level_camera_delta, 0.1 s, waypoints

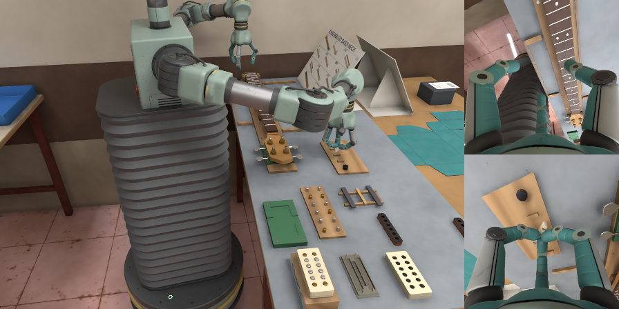R 350 650 1034, 1 100 3, -71 -1 71, 2, tips 0 -12 132, 6 5 132, -6 4 133. L 32 521 1559, 1 100 0, 96 -1 27, 81, tips 0 49 147, 42 -24 146, -42 -25 147. Base. Camera 709, -1 55 84, 100 2 0

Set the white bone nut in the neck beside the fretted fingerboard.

R440489537502420498498t500506496i493495494m508494493 L500500500500500500501t500500500i500500500m500500500 B500500499
